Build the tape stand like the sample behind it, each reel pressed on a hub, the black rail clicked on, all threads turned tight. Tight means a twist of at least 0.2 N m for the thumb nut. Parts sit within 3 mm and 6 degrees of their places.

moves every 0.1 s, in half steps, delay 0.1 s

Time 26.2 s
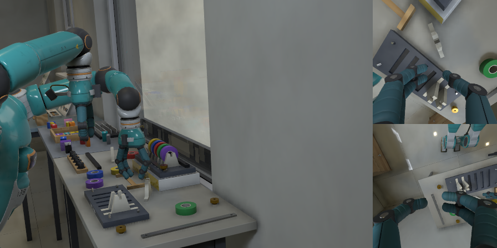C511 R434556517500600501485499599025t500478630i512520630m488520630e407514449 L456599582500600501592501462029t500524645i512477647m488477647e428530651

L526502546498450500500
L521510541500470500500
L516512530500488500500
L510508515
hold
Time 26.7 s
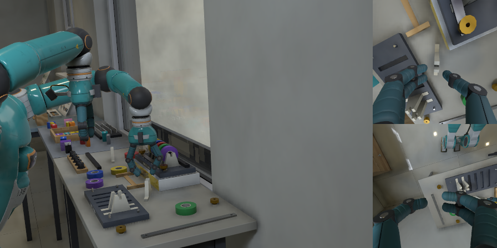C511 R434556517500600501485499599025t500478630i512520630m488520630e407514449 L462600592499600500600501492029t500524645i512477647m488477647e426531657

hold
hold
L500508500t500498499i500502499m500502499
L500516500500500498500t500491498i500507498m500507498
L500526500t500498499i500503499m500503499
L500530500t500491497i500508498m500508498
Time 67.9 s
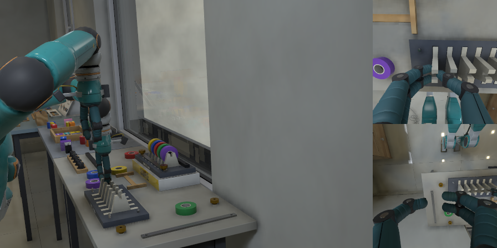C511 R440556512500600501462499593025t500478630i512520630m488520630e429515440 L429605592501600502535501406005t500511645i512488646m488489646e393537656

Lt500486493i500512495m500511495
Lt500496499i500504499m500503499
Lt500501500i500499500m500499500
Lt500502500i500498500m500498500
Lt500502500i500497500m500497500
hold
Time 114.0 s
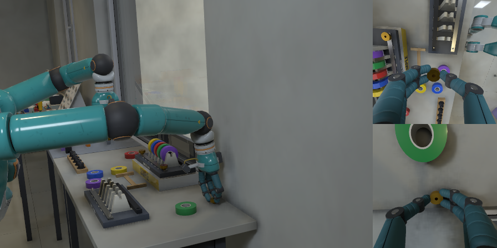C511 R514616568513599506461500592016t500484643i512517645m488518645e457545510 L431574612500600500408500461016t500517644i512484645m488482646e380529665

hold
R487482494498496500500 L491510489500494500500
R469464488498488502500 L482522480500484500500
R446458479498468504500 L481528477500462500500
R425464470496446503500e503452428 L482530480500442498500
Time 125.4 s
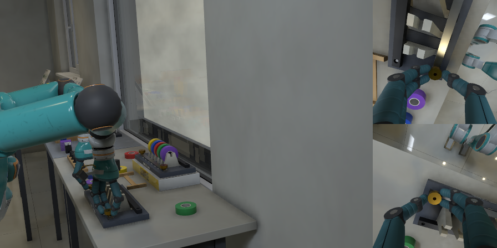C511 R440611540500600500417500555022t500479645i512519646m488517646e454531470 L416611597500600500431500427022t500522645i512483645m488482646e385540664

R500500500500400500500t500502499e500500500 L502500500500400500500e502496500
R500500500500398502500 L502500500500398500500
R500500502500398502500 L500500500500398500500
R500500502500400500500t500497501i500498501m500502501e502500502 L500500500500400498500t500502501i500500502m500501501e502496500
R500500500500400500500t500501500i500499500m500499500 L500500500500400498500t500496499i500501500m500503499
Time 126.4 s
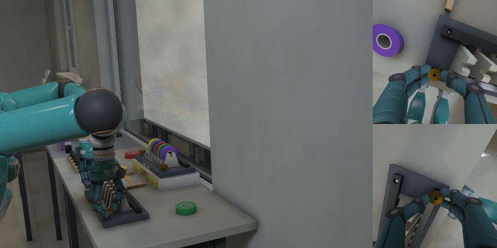C511 R440611541500600500432500426017t500482644i512517646m488515646e454533470 L417611597500600500561500421016t500518644i512485645m488484646e386540664

hold
R502500500500508500500t500510497i500491498m500491497 L502500500500508500500t500487495i500509497
R502500500500542500500t500511496i500490497m500490496e498492502 L500500500500544500500e498494498
R502498498500580498500t500512496m500489496 L500500500500580500500
R502498498500598498500i500490496 L498500500500596500500
R502500498500600500500t500509496i500492497m500491497e498494500 L498500500500600502500
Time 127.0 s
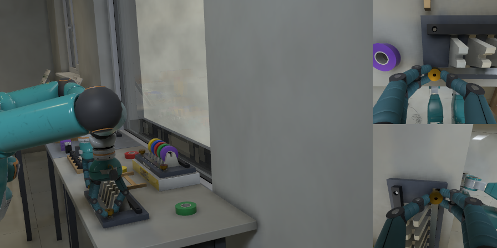C511 R440611540500600500405500468016t500483644i512517646m488515646e454532470 L417611597500600500515500401016t500518644i512486645m488485646e386540664

R500500500500602500500t500507497i500493498m500493497 L498500500500602502500e500498500
R500498500500602500500i500494498 L498500500500602500500
R500500500500600500500 L500500500500602500500
R500500500500600500500t500506498i500495499m500495499 L500500502500600502500t500490497i500507498m500508498
R500500500500602498500t500502500i500498500m500498500 L500500502500600502500t500497499i500502499m500503499e498500504
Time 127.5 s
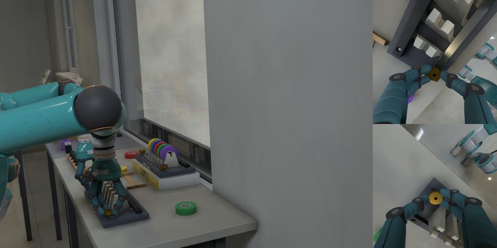C511 R440611540500600500420500560017t500482644i512517646m488515646e454531470 L416611597500600500427500431016t500518644i512485645m488485646e386541664

R498500500500586498500t500499500i500501500m500501500e499496504 L500500502500586500500t500501500i500499500m500499500
R500500500500516500500t500498500i500502500m500502500 L500500500500516500500t500502500i500498500m500498500
R500500502500440502500i500503500m500502500 L500502500500440500500
R500500500500406502500m500502500e500500500 L500502500500406500500i500499500e500498502
R500500500500400500500 L500500500500400500500
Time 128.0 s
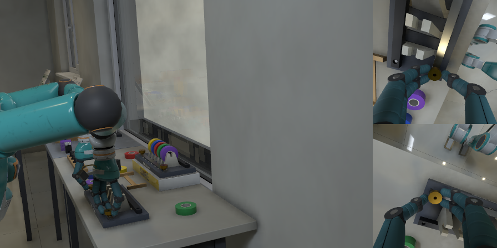C511 R440611540500600500417500555022t500479645i512520646m488517646e454531470 L416611597500600500431500427021t500521645i512483646m488483646e386540664

R500500502500398500500 L500498500500398498500
R500500500500398500500m500501500e502504502 L500500498500400498500t500499499e502496502
R500500500500400500500m500503500 L502500500500400500500
R500500500500400500500t500503501i500496500m500501501 L502500500500398500500t500498501i500498501m500501501
R500502500500398500500t500502500i500498500m500498500e500500502 L500500500500398500500t500497500i500502500m500503500e500496500
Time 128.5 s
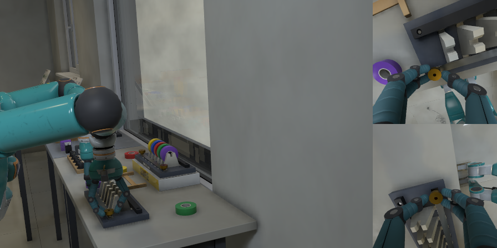C511 R440611540500600500407500464023t500480645i512520646m488520646e454532470 L417611597500600500520500402021t500521644i512482646m488482646e386540664

R500500502500412500500t500508497i500493498m500492498 L500500500500414500500t500491498i500507498m500508498
R500498502500484500500t500513494i500490496m500488496 L500500500500486500500t500487495i500512496m500511496
R502500500500560500500t500510496m500491497 L500500500500560500500t500490496i500508497m500508497
R502500498500596500500t500508497i500492498e500496500 L500500500500594500500t500488496i500509497m500509497e502498502
R500498498500602500500 L500500500500600500500m500510497
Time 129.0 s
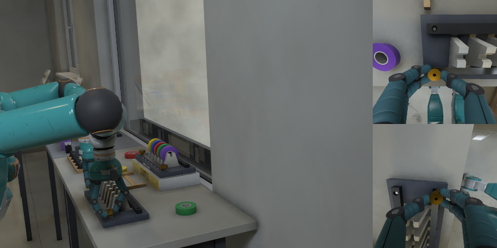C511 R440611540500600500402500478017t500483644i512517646m488516646e454532470 L416611597500600500505500400016t500518644i512485646m488485646e386540664

R500498500500602500500i500493498 L500500500500600500500i500509497
R500500500500602500500m500493498e499496504 L500500500500602500500t500487495
R500500500500600498500 L500500500500602500500
R500500500500600498500t500507498i500495499m500495499 L500500500500602502500t500491497i500507498m500507498
R500500500500602500500t500502499i500498499m500498499e500494502 L500500502500600502500t500497499i500502499m500503499e499498504
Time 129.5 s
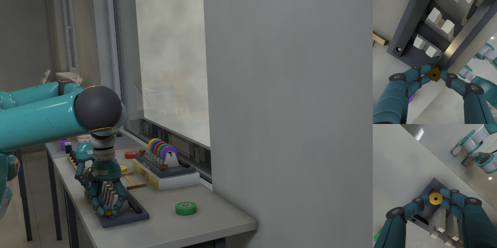C511 R440611540500600500426500567017t500482645i512517646m488516646e454532470 L416611597500600500421500439016t500518645i512485646m488485646e386541664

R500500502500588500500t500499500i500501500m500501500 L500500502500586500500t500501500i500499500m500499500
R500498502500516500500t500498500i500502500m500503500 L500500500500516500500t500502500i500498500m500498500
R500500502500440500500i500502500 L500500500500440500500t500502500i500498500m500497500
R500500500500404500500 L500500500500406500500i500498500e500496500
R500500500500398502500i500501500e500500502 L500500500500400500500
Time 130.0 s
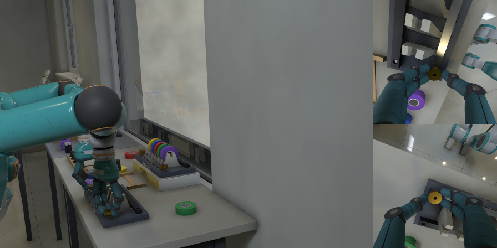C511 R440611540500600500417500555022t500479645i512519646m488518646e454531470 L416611597500600500431500428022t500521645i512482646m488482647e386540664

R500500500500400502500 L502500500500398498500
R500500502500400500500 L502500498500398498500
R500502500500398500500e500502500 L500502498500400500500i500499500m500498500
R500500500500398500500t500502501i500497501m500498501 L500500500500400500500t500497501i500502501m500502500e500496500
R500500500500400500500t500502500i500498500m500499500 L500500502500400498500
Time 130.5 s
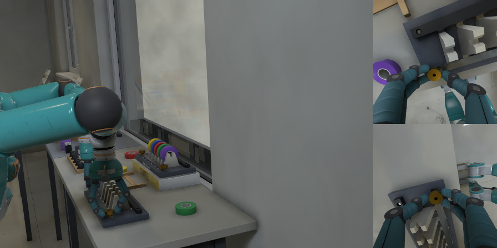C511 R440611540500600500407500463022t500480645i512520647m488518646e454532470 L416611597500600500520500402022t500521645i512481646m488481647e386540664

R500498502500414500500t500508497i500493498m500494498 L500498500500412498500t500499500i500501500
R500500500500484500500t500513494i500489495m500490496 L500500500500484500500t500493497i500506498m500507498
R502500500500560500500t500508497i500493498m500494498e500496500 L500500500500560502500t500487494i500510496m500510496e502498500
R502500500500594500500t500508498i500493498m500492498 L500500500500594502500t500490496i500508497m500508497
R500498500500600498500 L500500500500600500500t500491497i500506498
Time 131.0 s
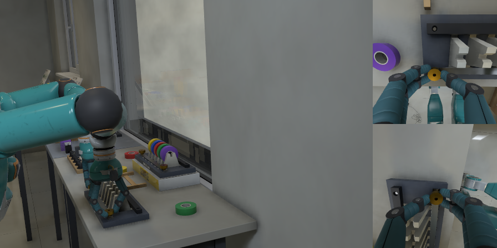C511 R440611540500600500405500468017t500483644i512518646m488516646e454532470 L416611597499600500515500401016t500518645i512484646m488485646e386540664

R500500500500602498500e498494500 L500500500500602500500t500490497i500506498e496498501
R500500500500602500500t500508497m500493498 L500500500500602500500
R500500500500602500500 L500500500500602500500m500507498
R500500500500602500500t500508497i500494498m500495498e499498504 L500500502500600502500t500493498i500505499m500506499
R500500500500600500500t500503499i500498499m500498499 L500500502500600502500t500498499i500502499m500502499
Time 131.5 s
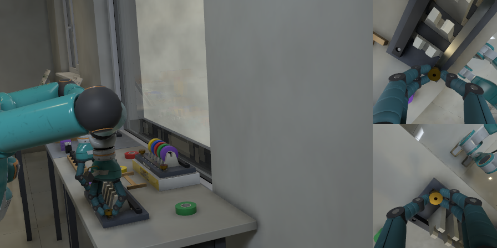C511 R440611540500600500426500567017t500483645i512517646m488516646e454531470 L416611597500600500422500438017t500519645i512484646m488485646e386541664

R500500502500586500500t500499500i500501500m500501500 L500500502500588500500t500501500i500499500m500499500e498498502
R500500502500516500500t500498500i500503500m500502500 L500500500500518500500t500502500i500498500m500498500
R500500502500440500500t500498500i500503500m500503500e500496498 L500500500500440500500t500502500i500497500m500497500
R500500500500406500500 L500500500500406500500
R500500500500400500500i500501500 L500500500500398500500e500496500
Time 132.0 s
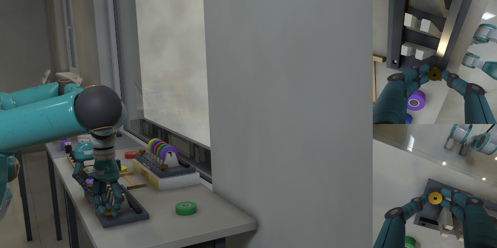C511 R440611540500600500412500547023t500479645i512520646m488519646e454531470 L416611597500600500439500421023t500522645i512481646m488482646e386541664

R500502500500400502500m500502500 L502500500500398500500
R500500500500400502500t500499500e500500500 L502500500500400498500i500499500m500498500
R500500502500400500500 L500500498500400498500i500498500
R500500502500398500500t500503501i500497501m500497501 L500500500500398500500t500496500i500503500m500502500e500496500
R500500500500398500500t500502500i500499500m500499500 L500500500500400500500t500498500i500501500m500502500
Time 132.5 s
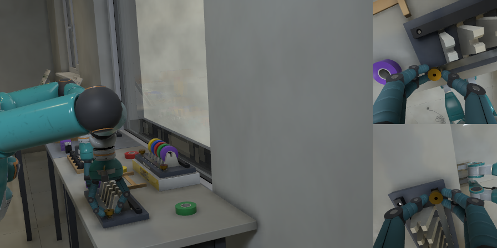C511 R440611541500600500407500464024t500479645i512520646m488520646e454532470 L416611597500600500520500402023t500521645i512480646m488480646e386540664

R500500500500406500500t500507498i500495499m500496499e500500502 L502500500500406500500t500493498i500505499m500506499
R500500500500442500500t500511495i500491497m500492497 L500500500500442500500t500488495i500508497m500509497
R500500500500480500500t500511495i500492497 L500500500500480500500t500486494i500510496m500511496
Rt500507497i500495498m500494498 L500500500i500509497
Rt500508497i500493498m500492498 Lt500486495i500510497m500510497
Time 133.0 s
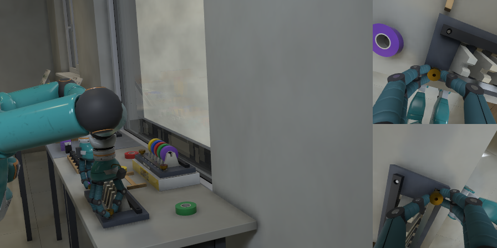C511 R440611541500600500432500426017t500483644i512517646m488518646e454532470 L417611597500600500561500421016t500518644i512484645m488484646e386540664

R500498500500508500500 L500500500500508500500
R500498500500542500500 L498498500500542500500
R500498500500580500500 L498498500500580500500m500510496e500496498
R500498500500598500500 L498498500500598500500
R500498500500600498500 L498498500500600500500
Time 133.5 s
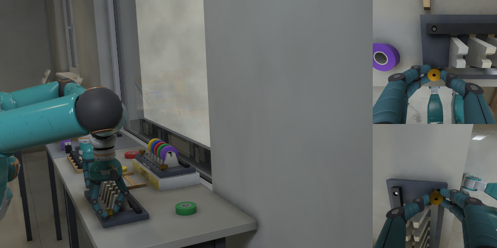C511 R440611540500600500405500469017t500483644i512517646m488517646e454532470 L417611597500600500515500401016t500518645i512484645m488484646e386540664

R498498500500602498500e498492502 L498498500500602500500
R498498500500602500500 L498498500500602500500e500500500
R498498500500600500500t500510497 L498498502500600500500
R498498502500600498500t500508497i500495498m500495498 L500500502500600502500t500490496i500507498m500508497
R498498502500602498500t500503499i500498499m500498499 L500498502500602502500t500497499i500502499m500503499e500496498
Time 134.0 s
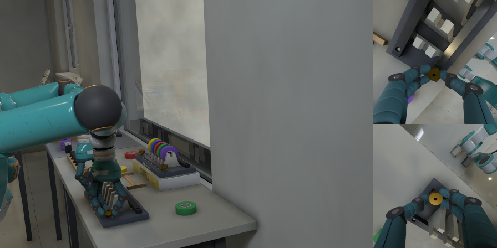C511 R440611540501600500420501560017t500482645i512516646m488516646e454531470 L416611597500600500428500431016t500518645i512484646m488484646e386541664

R498498502502588500500t500499500i500501500m500501500 L500498502500588500500t500501500i500499500m500499500
R500498502502516500500t500498499i500503500m500503500 L500500500500516500500t500502500i500498500m500498500
R500500500500438500500t500499499 L500500500500438500500t500502500i500498500m500497500
R500500500498406500500e500498502 L500500500500406500500i500498500e498498500
R500500502500400502500 L500500500500400500500
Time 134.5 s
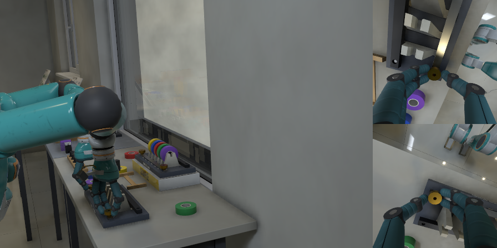C511 R440611540501600500417500555023t500479644i512519646m488518646e454531470 L416611597500600500431500427022t500521645i512481646m488481646e386540664

R500500502500400502500t500501500 L500500500500400498500
R500500500500400500500e500500500 L500500498500400498500i500499500m500499500e502496496
R500500500500398500500 L502500500500398500500t500501500i500499500
R500500500500398500500t500497501i500498501m500498501 L502500500500398500500t500497501i500503501m500503501
R500500500500400500500t500501500i500499500m500499500e500502502 L500500500500400500500t500498499i500501500m500501500e500496500
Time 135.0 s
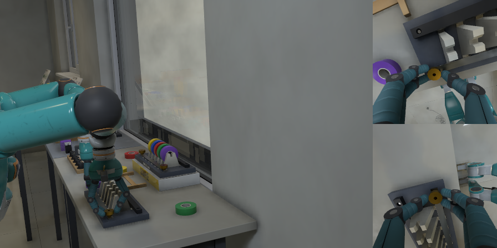C511 R440611540500600500411500455023t500478645i512519646m488518646e454532470 L416611597500600500530500404021t500520646i512481646m488481646e386540664

R500500500500414500500t500508498i500494499m500495499 L500500500500414500500t500492498i500505499m500505499
R500500500500484500500t500514495i500490496m500491496 L500500500500484500500t500497499i500501500m500501500
R502500500500560500500t500513495i500490496m500490496 L500500500500560500500t500492498i500506499m500505499
R502500500500594500500t500509497i500493498m500493498e500494502 L500500500500594500500t500486495i500511497m500509497e502498498
R500500500500602500500t500508498 L498500500500600500500t500490496i500508497m500508497
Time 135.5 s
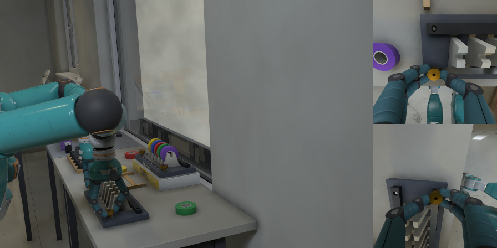C511 R440611540500600500405500468017t500483644i512517646m488516645e454532470 L416611597500600500515500401016t500517645i512484646m488484646e386540664

R500500500500602498500 L498500502500602500500
R500500500500600498500e500498502 L500500502500602500500t500492497i500506498m500506498
R498500500500600500500t500510496i500492497m500493498 L500500502500600500500
R498500500500602500500t500508497i500493498m500495498e500494502 L500500500500600502500t500494498i500504499m500504499e502498498
R498500500500602500500t500503499i500498500m500498500 L500500500500602502500t500498500i500501500m500502500
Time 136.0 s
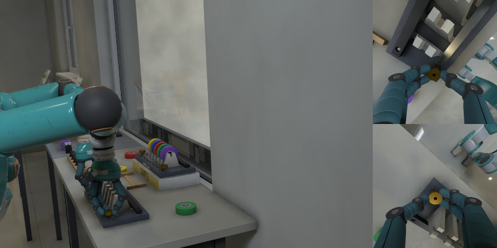C511 R440611540500600500420500560017t500482645i512516646m488515645e454531470 L416611597500600500428500431016t500518645i512484646m488484646e386540664

R498500500500586500500t500499500i500501500m500501500 L500500502500588500500t500501500i500499500m500499500
R500500502500516500500t500498500i500503500m500503500 L500500500500516500500t500502500i500498500m500498500
R500500502500440500500e500498500 L500500500500440500500t500502500i500497500m500497500e500496498
R500500500500406502500 L500500500500406500500
R500500500500398502500 L500500500500398498500
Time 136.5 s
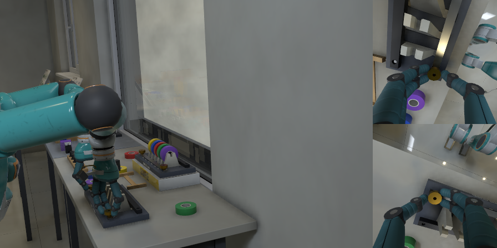C511 R440611540500600500417500555023t500479645i512519646m488518645e454531470 L416611597500600500431500427022t500521645i512481646m488481646e386540664

R500502502500400500500e500500500 L502500500500398498500t500501499e501496496
R502500502500400500500 L502500500500400500500
R500498500500398500500i500501500m500502500 L500500500500400500500t500501500i500499500m500499500
R500500500500400500500t500503501i500497501m500499501 L500500498500400500500t500497500i500503500m500503500e500500502
R500500500500400500500t500502500i500498500m500499500 L502500500500400500500t500497501
